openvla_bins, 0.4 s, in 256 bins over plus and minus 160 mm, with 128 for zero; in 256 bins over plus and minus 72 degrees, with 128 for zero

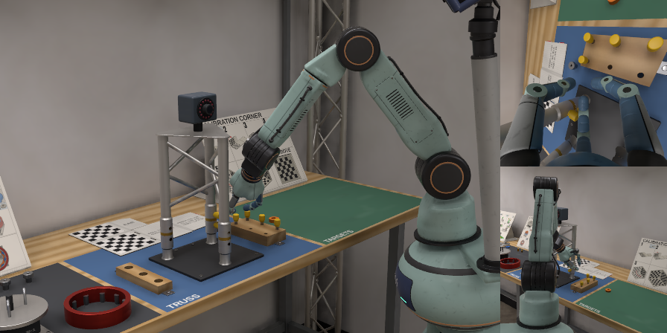R -32 108 1924, -24 58 78, 34 80 -49, 29, tips 0 -23 147, 19 11 147, -19 11 147. Base. Camera 698, -1 -97 -25

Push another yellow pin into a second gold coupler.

125 129 157 95 133 115 51 128 128 128 128 128 128 128 128 128 128 128 128
